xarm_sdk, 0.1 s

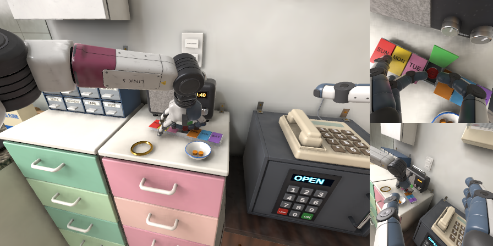R 518 -170 286, 81 58 -7, 56 -74 38, 126, tips 0 -75 145, 23 74 147, 0 74 147, -23 74 147. L 713 131 24, 44 11 -89, 20 -98 -2, 16, tips 0 19 129, 23 -82 143, 0 -14 131, -23 -82 143. Camera 224 20 338, 84 19 -50, 22 -98 0
right.set_servo_cartesian([518.1, -170.4, 286.4, 100.5, -67.6, 115.8])
right.set_gripper_position(850)
right.move_thumb(0.0, -75.3, 145.1)
right.move_index(23.0, 73.6, 146.7)
right.move_middle(0.0, 73.6, 146.7)
right.move_ring(-23.0, 73.6, 146.7)
left.set_servo_cartesian([712.8, 131.0, 24.3, -178.4, -27.1, 10.7])
left.set_gripper_position(106)
left.move_thumb(0.0, 19.2, 129.1)
left.move_index(23.0, -81.8, 142.7)
left.move_middle(0.0, -14.2, 131.0)
left.move_ring(-23.0, -81.8, 142.7)

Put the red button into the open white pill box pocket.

right.set_servo_cartesian([518.1, -170.4, 286.3, 100.5, -67.6, 115.9])
left.set_servo_cartesian([712.7, 131.0, 24.4, -178.4, -27.1, 10.8])
left.set_gripper_position(109)
left.move_thumb(0.0, 20.7, 129.1)
left.move_index(23.0, -81.9, 142.7)
left.move_middle(0.0, -14.8, 131.0)
left.move_ring(-23.0, -81.9, 142.6)
